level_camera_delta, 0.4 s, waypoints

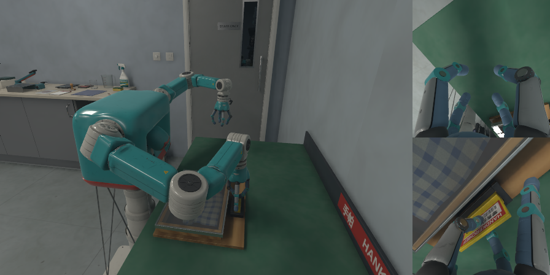R 117 537 710, 3 100 -2, 98 -4 -18, 0, tips 0 -4 123, 82 0 119, 0 9 123, -83 0 119. L 85 436 1255, -5 100 -2, 99 6 13, 56, tips 0 35 123, 34 0 124, 0 -35 123, -35 0 123. Base. Camera 604, 0 39 92, 100 0 0

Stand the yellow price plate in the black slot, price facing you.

R500500500500500500504t500497500i502500499m500504500r500500500 L500500500500500500501t500499500i500500500m500500500r500500500 B500500500
